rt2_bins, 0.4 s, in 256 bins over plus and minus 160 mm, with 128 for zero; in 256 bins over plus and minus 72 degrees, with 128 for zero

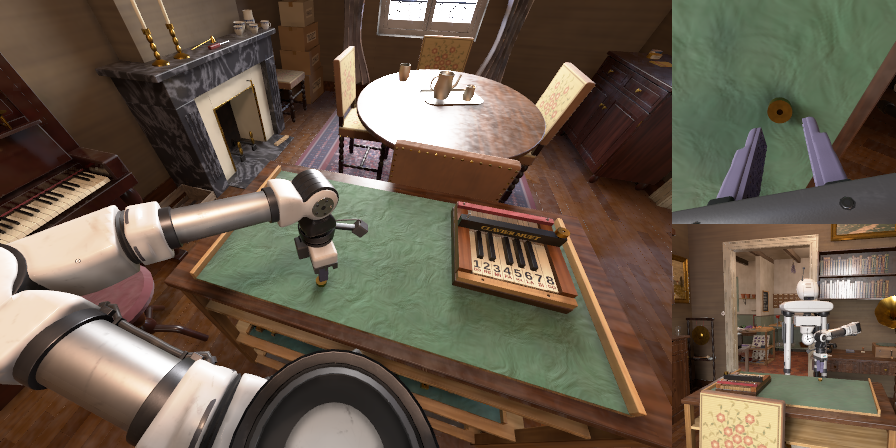R 554 29 88, 1 0 -100, -95 -30 0, 34. Base. Head -1 47. Camera 245 -1 574, 68 -1 -73, -2 -100 0

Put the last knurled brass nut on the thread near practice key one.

0 128 128 128 128 128 128 177 130 128 128 128 128
